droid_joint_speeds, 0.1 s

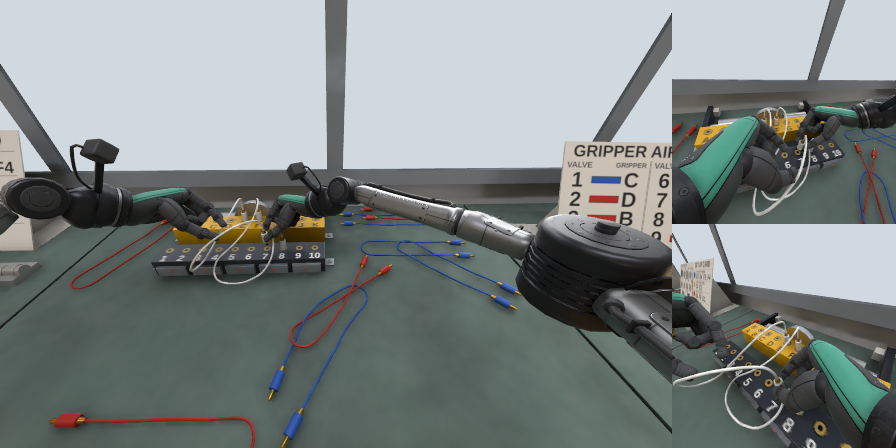R joints 96 16 -90 65 111 -33 24, 637 132 90, -25 64 -72, 91 41 5, 3, tips 16 33 125, 16 58 126, 7 45 64, -10 43 57, -22 41 52. L joints 58 69 -38 107 92 -49 42, 575 209 150, 1 -70 -72, -100 -1 -1, 14, tips 15 -26 124, 15 -67 126, 6 -43 74, -10 -40 66, -22 -39 59. Torso joints 170. Base. Camera 192 -4 428, 81 -4 -58, -4 -100 1

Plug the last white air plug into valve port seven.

[0.00, 0.00, 0.00, 0.00, 0.00, 0.00, 0.00, 1.00, 0.000, 0.000, 0.000, 0.000, 0.000, 0.000, 0.000, 0.000, 0.000, 0.000, 0.000, 0.000, 0.000, 0.000, 0.000, 0.00, 0.00, 0.00, 0.00, 0.00, 0.00, 0.00, 0.85, 0.000, 0.000, 0.000, 0.000, 0.000, 0.000, 0.000, 0.000, 0.000, 0.000, 0.000, 0.000, 0.000, 0.000, 0.000, 0.000, 0.000, 0.000, 0.00]
